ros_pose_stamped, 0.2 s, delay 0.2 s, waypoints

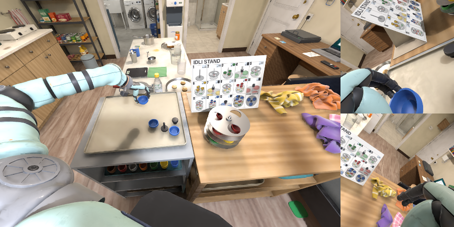R 393 -366 530, 0 0 -100, 100 0 0, 81, tips 13 -10 103, 18 89 104, 3 89 105. L 506 361 139, -1 1 -100, -88 48 1, 49, tips 13 -10 104, 20 -72 106, 5 -71 105. Base. Head 22 45. Camera 99 31 578, 61 26 -74, 37 -93 -2
right_pose: {position: {x: 0.3928, y: -0.3657, z: 0.5298}, orientation: {x: 0.707, y: 0.707, z: 0.000, w: 0.000}}
right_gripper: {position: 0.0806}
right_thumb: {thumb_x: 0.0126, thumb_y: -0.0103, thumb_z: 0.1033}
right_index: {index_x: 0.0178, index_y: 0.0890, index_z: 0.1043}
right_middle: {middle_x: 0.0034, middle_y: 0.0895, middle_z: 0.1053}
left_pose: {position: {x: 0.5062, y: 0.3607, z: 0.1394}, orientation: {x: 0.509, y: -0.861, z: -0.004, w: 0.001}}
left_gripper: {position: 0.0493}
left_thumb: {thumb_x: 0.0133, thumb_y: -0.0097, thumb_z: 0.1044}
left_index: {index_x: 0.0197, index_y: -0.0718, index_z: 0.1056}
left_middle: {middle_x: 0.0049, middle_y: -0.0714, middle_z: 0.1052}
base: {forward: 0.0000, left: 0.0000, turn_left: 0.000}
head: {pan: 0.378, tilt: 0.782}

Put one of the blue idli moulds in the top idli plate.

right_pose: {position: {x: 0.3927, y: -0.3649, z: 0.5301}, orientation: {x: 0.707, y: 0.707, z: 0.000, w: -0.001}}
left_pose: {position: {x: 0.5279, y: 0.2657, z: 0.1619}, orientation: {x: 0.486, y: -0.874, z: 0.000, w: 0.002}}
left_gripper: {position: 0.0352}
left_thumb: {thumb_x: 0.0123, thumb_y: -0.0207, thumb_z: 0.1034}
left_index: {index_x: 0.0191, index_y: -0.0663, index_z: 0.1055}
left_middle: {middle_x: 0.0050, middle_y: -0.0662, middle_z: 0.1051}
base: {forward: 0.0000, left: 0.0000, turn_left: -0.001}
head: {pan: 0.367, tilt: 0.775}
